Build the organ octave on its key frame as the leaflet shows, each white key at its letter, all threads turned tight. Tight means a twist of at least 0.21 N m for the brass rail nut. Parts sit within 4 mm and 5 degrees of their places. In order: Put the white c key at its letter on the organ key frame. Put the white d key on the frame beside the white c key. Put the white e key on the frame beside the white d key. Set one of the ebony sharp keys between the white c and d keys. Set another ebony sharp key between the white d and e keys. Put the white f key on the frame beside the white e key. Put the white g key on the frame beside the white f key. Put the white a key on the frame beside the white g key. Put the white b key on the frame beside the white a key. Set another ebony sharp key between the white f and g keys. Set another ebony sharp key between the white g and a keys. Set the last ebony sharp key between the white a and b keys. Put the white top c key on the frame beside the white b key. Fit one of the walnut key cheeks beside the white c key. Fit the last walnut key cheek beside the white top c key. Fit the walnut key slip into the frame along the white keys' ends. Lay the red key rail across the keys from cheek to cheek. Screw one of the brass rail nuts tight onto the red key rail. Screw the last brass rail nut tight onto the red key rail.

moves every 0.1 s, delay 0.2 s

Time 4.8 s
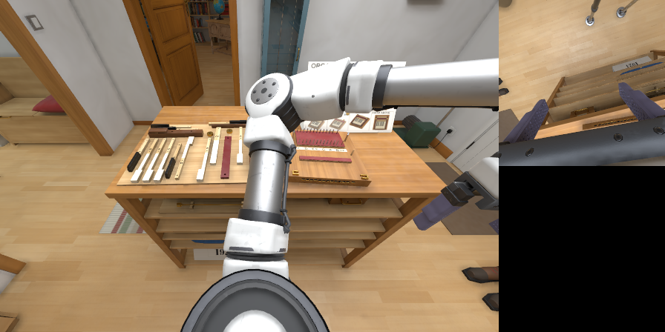C546 R580571281500600500400500506110e507542326

hold
R500497500
R500490500e500491500
R500482500e500482500
R500476500e500477500
R500476500e500477500
R500479500e500478500
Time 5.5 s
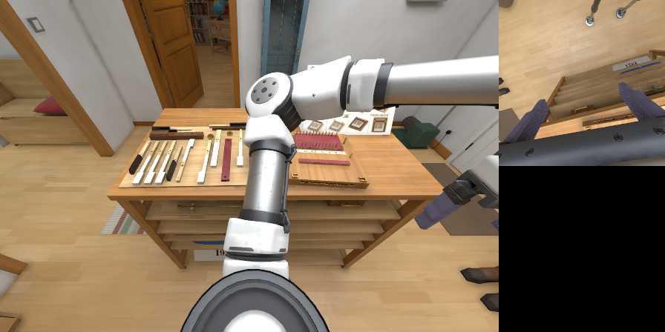C546 R580570281500600500400500506110e507543326

R500486500e499482501
R500494500
hold
hold
hold
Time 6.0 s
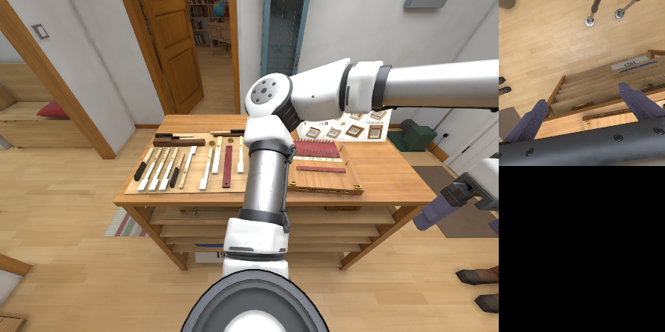C546 R580571281500600500400500506110e507542326

hold
B502500500
B510502502
B523505505
B537509508
B549512511
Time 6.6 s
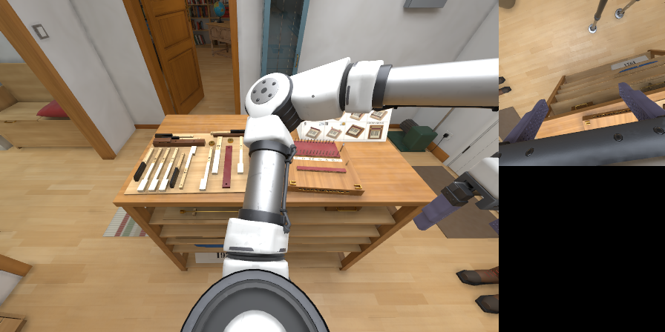C545 R580571281500600500400500506110e507542327

B557514513
B561514514
B560514513
B555513512
B547511510
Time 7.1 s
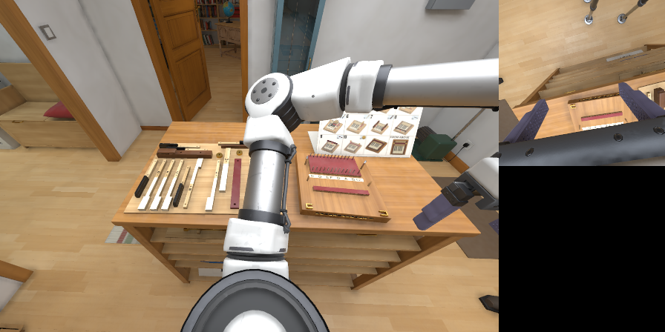C546 R580571281500600500400500506110e507542326

B536508508
B522505505
hold
hold
hold
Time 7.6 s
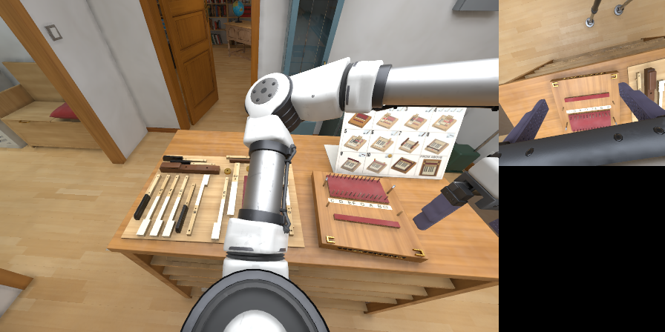C546 R580571281500600500400500506110e507542325

hold
hold
hold
hold
R490500505500499500500
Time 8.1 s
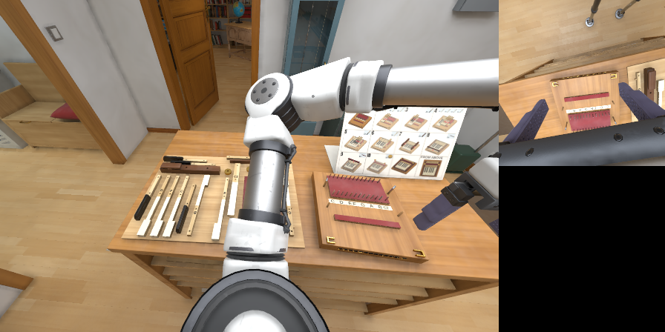C546 R580571281500600500400500506110e507542326

R479500511
R467499518500498500500
R459499522500497500500e450503501
R454499524501496500500e440499496
R453499524501496500500e441502493
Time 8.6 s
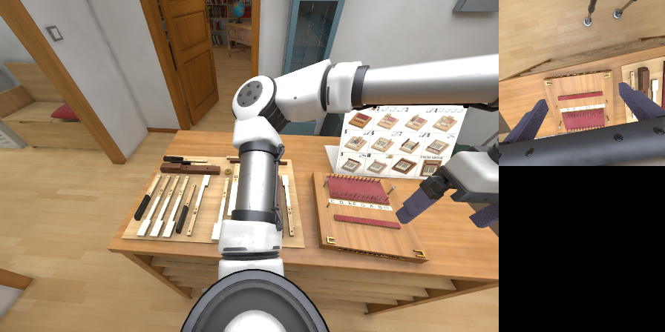C546 R575571284500600500400500505110e499545328

R454499524500496500500e440501487
R454499525500497501500e438496479
R453499525500497501500e440498476
R453499524500496501500e444500473
R453499524500496501500e447500469
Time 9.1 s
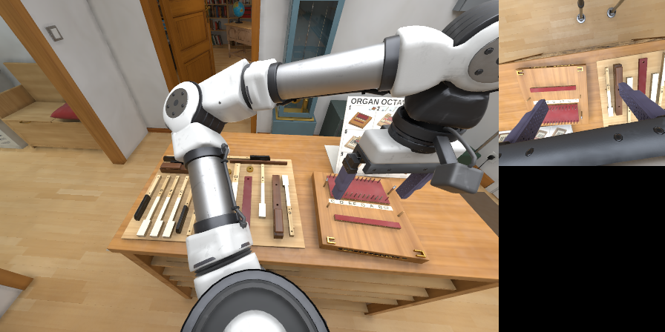C546 R549570298501600501400501498110e467544322

R454499524501497501500e450498464
R454499524501497500500e453498460
R454499524501496500500e458498459
R454499525500496500500e464496458
R456499524500497501500e471501465
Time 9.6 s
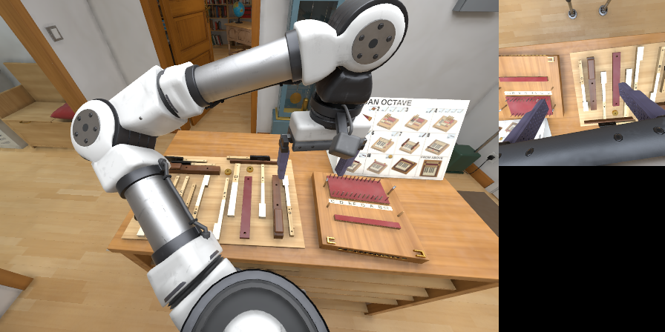C546 R524570311501600501400501492110e440545305

R464499519500497501500e479500471
R475500513e487495476
R488500506e494493485
R496500502
hold
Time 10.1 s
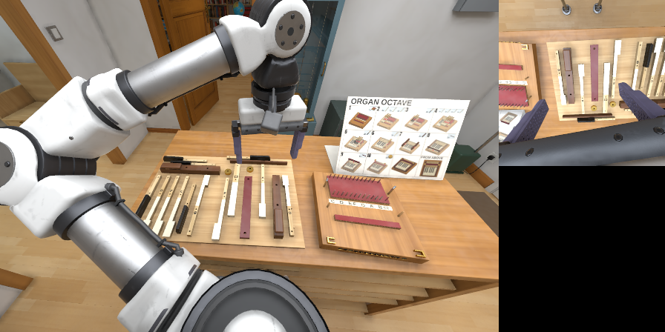C546 R504570321500600501401501486110e426544288

hold
R489500500
R476500501e487508484
R461500502e481504467
R452500503e480498454
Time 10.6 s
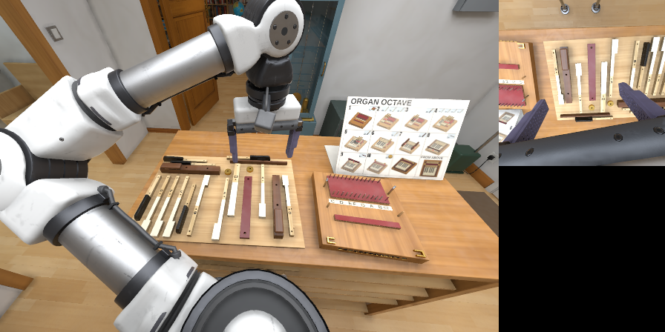C546 R502570322500600501401500486110e425544286

R447499502e482498450
R446499502e487496450
R446500503e490499457
R446500503e493498460
R446500503e494503467
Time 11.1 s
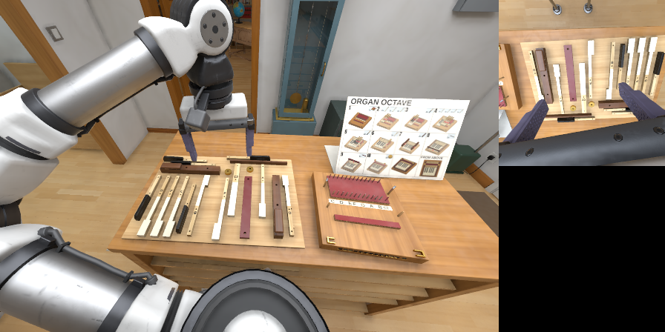C546 R477570323500600501401501486110e416544264

R446500503e495506475
R447500503e498501475
R449500503e500498478
R459500502e499502486
R471500502e498505494
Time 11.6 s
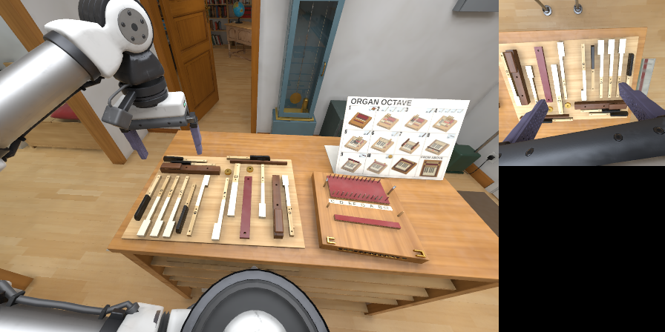C546 R449570324500600501401501486110e413546248

R485500502
R494500501
R500500500
hold
hold
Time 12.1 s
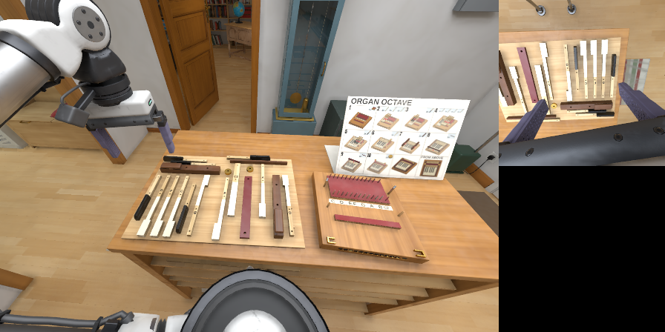C546 R436570325500600502401500486110e413546244

hold
R500504501500492500500
R499509503500482500500
R499515504500470500500
R499520505500462499500e504490493
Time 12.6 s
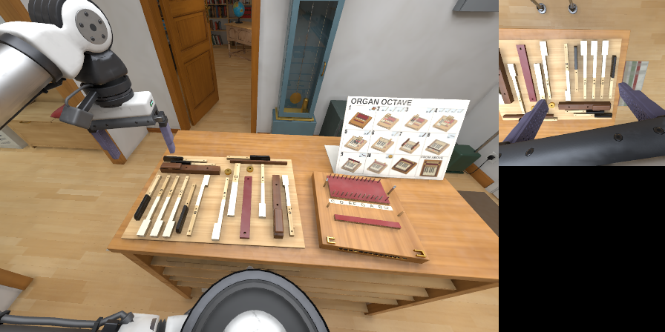C546 R436571325500600501402500479110e413546244

R499523505500457499500e502494495
R498523506500455500460e498504500
R498524506500454500460e498505502
R499524507500454500460
R499523505500454500500e498504502
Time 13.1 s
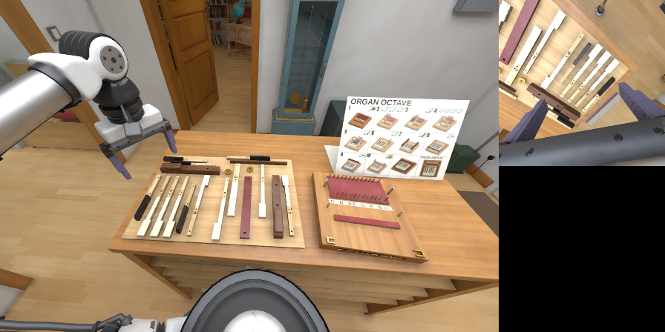C546 R435582328499600501441500419110e413544242

R499523505500455499460e496509504
R498524506500455499460e498505503
R498524506500454500460e501499503
R499523506500454500468e497509504
R499523506500455500500e496510505
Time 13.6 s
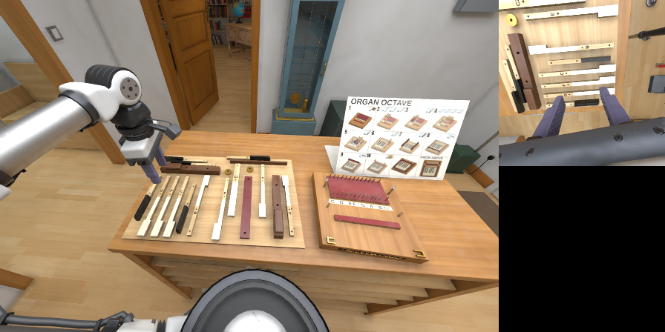C546 R434594331500600500519500402047e413546244

R499524507500455500500e498504504
R499524507500454500500e496511505
R499525506501455500500e495515505
R498528505501457500500
R499534505500464500500
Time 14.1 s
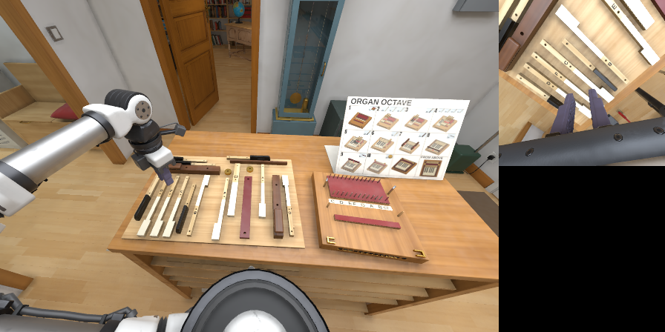C546 R433607335500600500585500447022e411550247

R500538504500472500500
R500534502500483500500
R499526500500492500500
R500514500
hold
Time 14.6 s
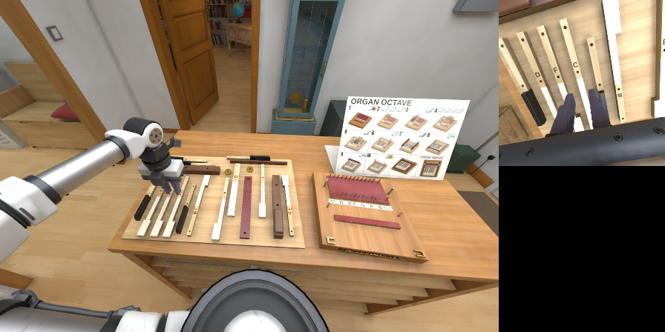C546 R433624336500600500600500495022e410555249

hold
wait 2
R499507501
R499515501
R499521502
R500522501
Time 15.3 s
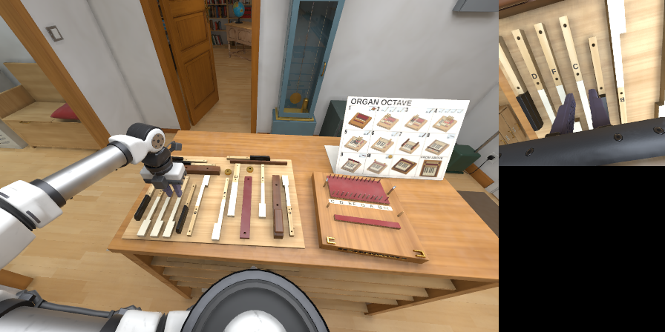C546 R433627337500600500600500496022e409557250

R500519501
R500515500501500500478
R500509500
R500503499500500500500
hold
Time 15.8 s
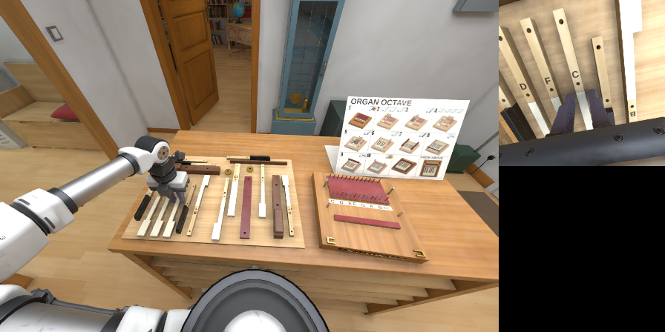C546 R432637337500600500600500496022e408562251

hold
hold
R499498500
R499488500
R500477500
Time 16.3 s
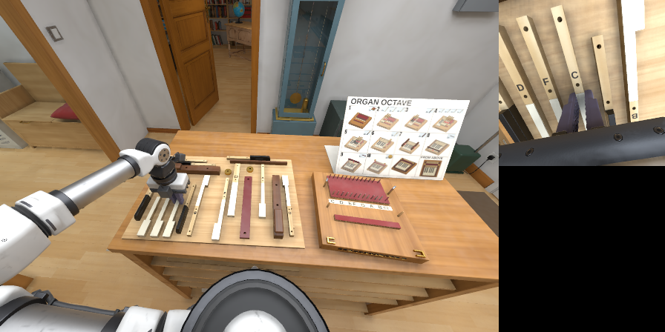C546 R432638337500600500600500496011e408562251

R501467500
R504463500
R515462500
R528466499
R544477499500501500500
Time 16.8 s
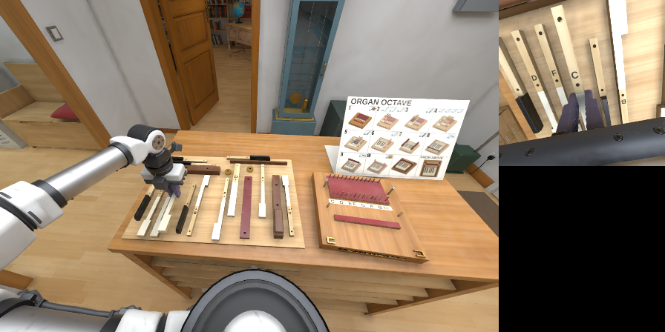C546 R433626337500600501600500496011e410556250

R556488499500502500500e505492520
R563496499499502500500e501507529
R566499498499502499500e503508535
R566500498500502499500e509500538
R566500499500502500500
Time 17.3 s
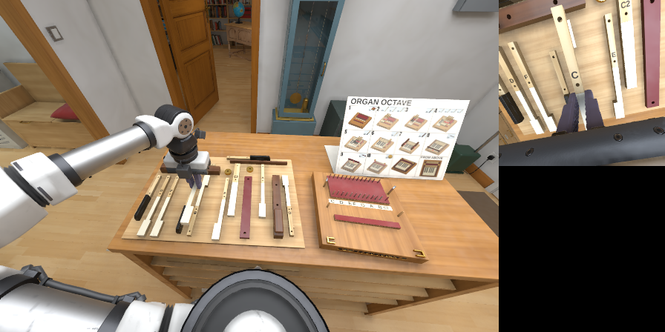C546 R456615337500600501600500494011e412551258

R566500498e517498548
R565500498500502499500e518508551
R565501499500502499500e523507552
R565500499e531498552
R566500498500502500500
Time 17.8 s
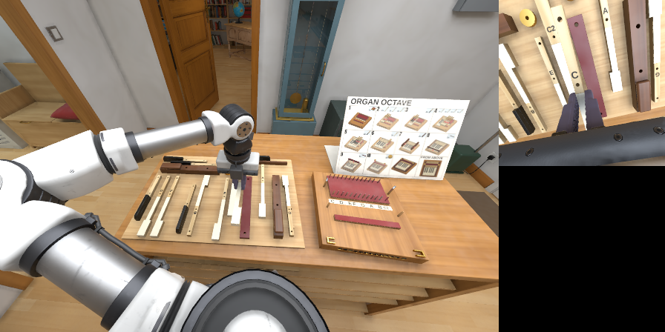C546 R491615336500600500600500491011e419551281

R566500498e541502551
R565500499500502500500e544512551
R565500499e549509547
R566500498500502499500
R565500498
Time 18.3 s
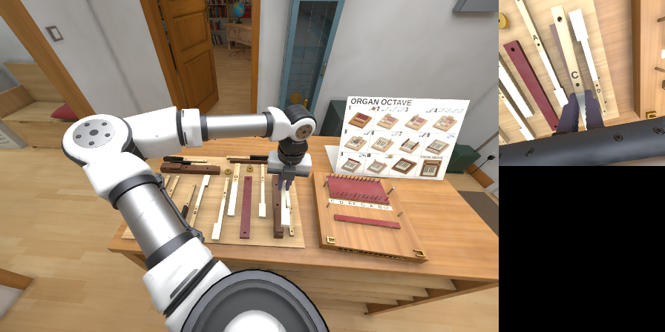C546 R525615335500600500599500488011e439552308

R562501499500502499500
R557504499
R542506500500501500500
R525508500501501500500
R512507500
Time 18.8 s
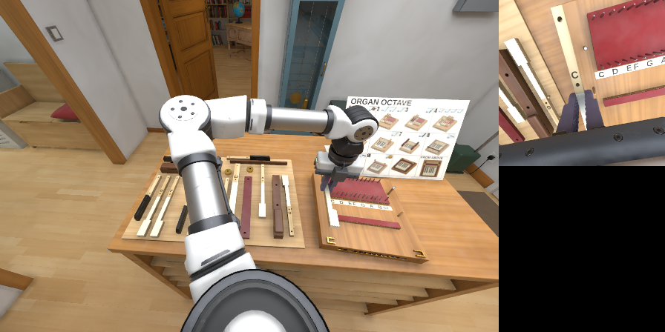C546 R558616334500600499599499485011e468551325

R506504500
R503501500
hold
R500500500
hold
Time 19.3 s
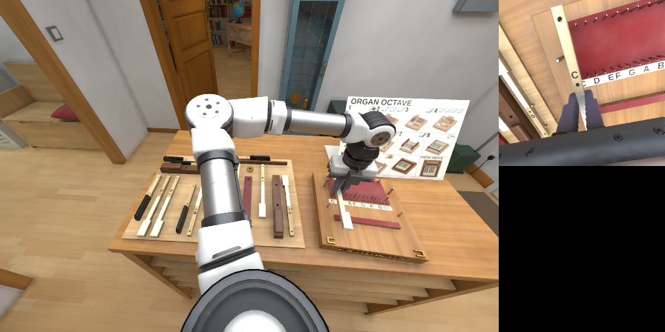C546 R566619334500600500599500484011e476552328

R500501500
R501507499500499500500
R501512498500498500500
R501513498
R500510499
R500509499
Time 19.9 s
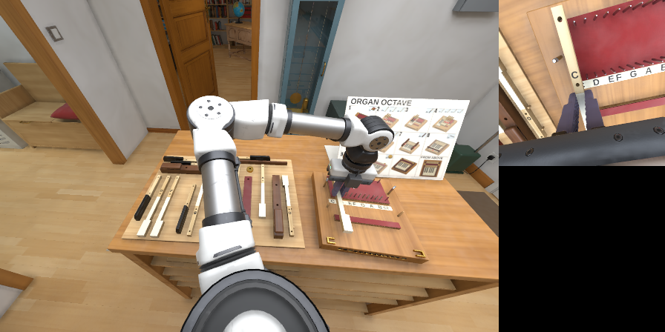C546 R566622334500600500599500486011e476553328

R500510500
R500511500
R500511500
R500507500
hold
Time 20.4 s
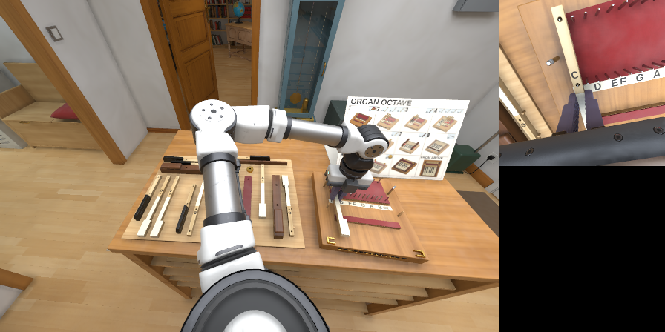C546 R566627334500600500599500486011e477556329

hold
R500500500499500500510
R500500500499500500507
hold
hold
R500498500
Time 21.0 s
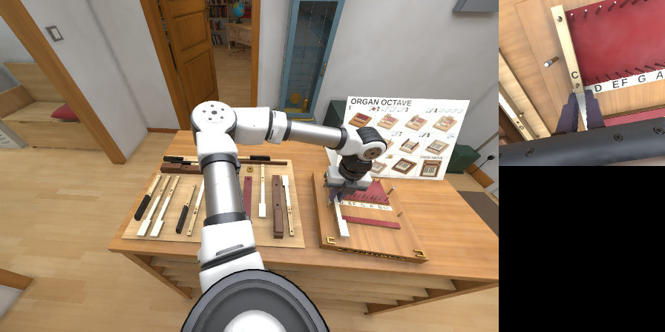C546 R566628334501600500599499486020e477557330

R500489500
R498479500500500500504
R493471500
R485470501500499500500
R469477501
